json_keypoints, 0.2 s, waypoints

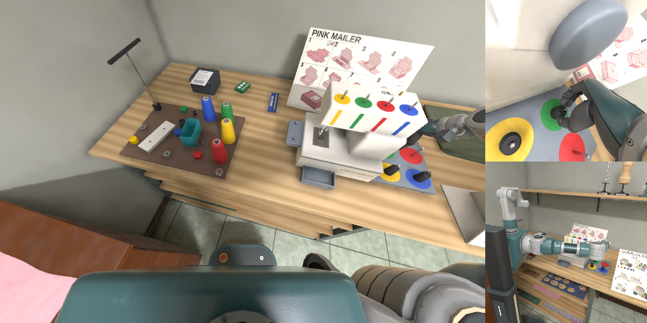R 487 -551 61, 0 0 -100, 94 34 0, 25, tips 14 24 125, 24 62 125, 6 66 125, -10 43 56, -22 42 51. Base. Head 0 59. Camera 120 -7 539, 52 0 -86, 0 -100 0
{"arm": {"points": [486.8, -551.5, 181.0, 465.8, -559.1, 61.0, 507.8, -543.8, 61.0], "thumb": [14.0, 24.3, 124.8], "index": [23.9, 62.3, 125.3], "middle": [6.2, 65.5, 124.7], "ring": [-10.0, 42.8, 56.0], "little": [-21.9, 41.5, 51.2]}, "base": [0.0, 0.0, 0.000], "head": [-0.001, 1.027]}

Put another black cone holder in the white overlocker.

{"arm": {"points": [492.9, -557.8, 229.0, 463.6, -568.3, 109.1, 521.8, -547.1, 109.0], "thumb": [15.0, 15.3, 123.9], "index": [23.9, 76.3, 125.3], "middle": [6.2, 76.5, 124.7], "ring": [-10.0, 39.8, 59.0], "little": [-21.9, 40.5, 55.2]}, "base": [-0.1, 0.0, 0.000]}
